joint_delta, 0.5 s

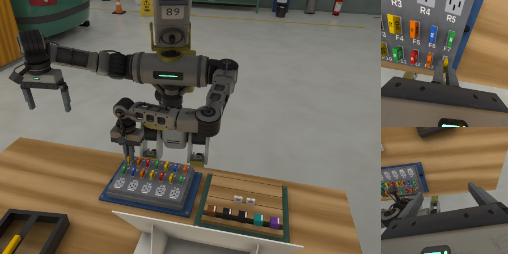R joints 128 62 -100 97 -69 111 -143, 399 -329 315, 0 0 -100, 0 -100 0, 110. L joints 80 -6 -89 93 79 -93 92, 316 -117 69, 1 -1 -100, -11 -99 1, 8. Torso joints 427. Base. Camera 1177 208 790, -83 -9 -55, -12 99 1

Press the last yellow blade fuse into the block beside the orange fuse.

R501500501500501502501500 L499500502503499496502492 T499 B500500500
